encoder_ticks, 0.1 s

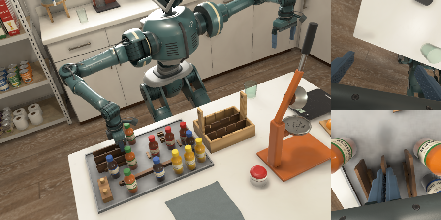R joints 103 99 -119 114 -99 77 -64, 305 -477 811, 0 -1 -100, 99 -16 0, 4. L joints 5 96 10 111 101 -102 23, 345 443 999, 0 0 -100, 0 -100 0, 110. Torso joints 333. Base. Camera 1293 -668 1720, -73 32 -61, 50 85 -15
3221,3175,697,3344,924,2922,1317,4,2102,3135,2161,3313,3193,892,2304,110,333,0,0,2048

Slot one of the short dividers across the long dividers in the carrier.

3236,3187,747,3371,943,2986,1315,0,2103,3134,2160,3313,3192,891,2304,110,333,0,0,2048
